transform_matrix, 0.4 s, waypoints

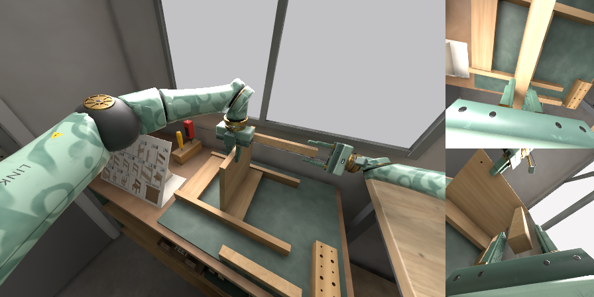R 632 -298 260, 41 91 1, 38 -18 91, 60. L 561 -8 274, -1 1 -100, -41 -91 0, 20. Base. Head 3 36. Camera 158 5 609, 80 5 -59, 6 -100 0
right matrix: -0.831 0.376 0.410 0.632 0.368 -0.183 0.912 -0.298 0.418 0.908 0.014 0.260; gripper: 0.060
left matrix: 0.911 -0.411 -0.006 0.561 -0.411 -0.911 0.006 -0.008 -0.008 -0.003 -1.000 0.274; gripper: 0.020
base: 0.000 0.000 0.000
head: 0.059 0.635

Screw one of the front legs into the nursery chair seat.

right matrix: -0.914 0.009 0.405 0.632 0.405 -0.018 0.914 -0.299 0.016 1.000 0.013 0.261
left matrix: 0.911 -0.411 -0.018 0.561 -0.411 -0.912 0.008 -0.008 -0.020 0.000 -1.000 0.274; gripper: 0.000
